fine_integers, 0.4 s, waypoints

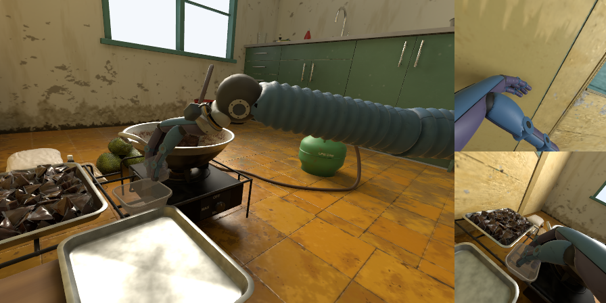R 835 -567 286, 35 16 -92, 81 -55 21, 0, tips 23 36 144, 23 52 143, 6 51 142, -11 50 137. L 843 -121 566, 84 -41 -35, -48 -87 -11, 116, tips 15 27 139, 23 -111 142, 6 -111 142, -11 -111 137. Camera 666 -145 487, 5 -95 -31, -99 -8 8
83526,-56690,28619,26767,14744,6122,0,2292,3644,14375,2286,5172,14278,587,5053,14223,-1071,4962,13736,84323,-12123,56591,23370,-6915,16600,11620,1508,2677,13883,2305,-11088,14217,601,-11080,14211,-1054,-11149,13747

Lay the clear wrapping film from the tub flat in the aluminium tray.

79625,-43229,25770,22263,14307,6638,0,2298,3852,14361,2262,5046,14236,588,5043,14215,-1076,5023,13767,84318,-12110,56567,23374,-6914,16593,11620,1505,2676,13883,2306,-11088,14217,601,-11079,14211,-1054,-11149,13747
